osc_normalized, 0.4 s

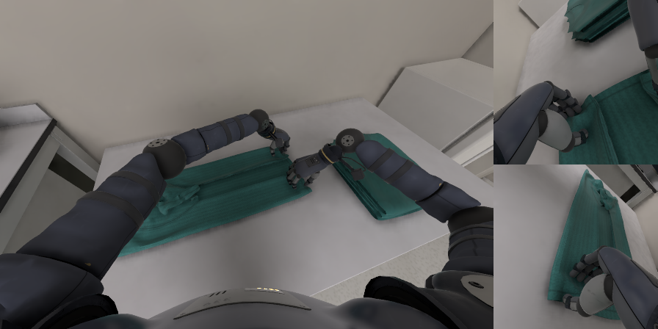R 441 -221 19, 0 0 -100, -10 99 0, 30, tips 15 23 125, 21 68 126, 4 68 125, -12 69 122, -27 70 109. L 609 -166 19, 0 -1 -100, -43 90 -1, 30, tips 15 -24 124, 21 -68 126, 4 -69 125, -13 -69 122, -28 -70 109. Base. Head -3 52. Camera 125 -4 550, 62 -3 -78, -5 -100 0

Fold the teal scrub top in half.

[-0.006, 0.037, 0.001, 0.000, 0.000, 0.000, 0.71, 0.000, 0.032, 0.001, 0.000, -0.045, 0.001, 0.000, -0.036, 0.000, 0.000, -0.038, 0.000, -0.001, -0.029, 0.000, -0.014, 0.027, -0.002, 0.000, 0.000, 0.000, 0.67, 0.000, -0.023, -0.001, 0.000, 0.037, 0.000, 0.000, 0.037, -0.002, 0.000, 0.038, 0.000, -0.001, 0.039, 0.000, 0.000, 0.000, 0.000, 0.000, 0.000]
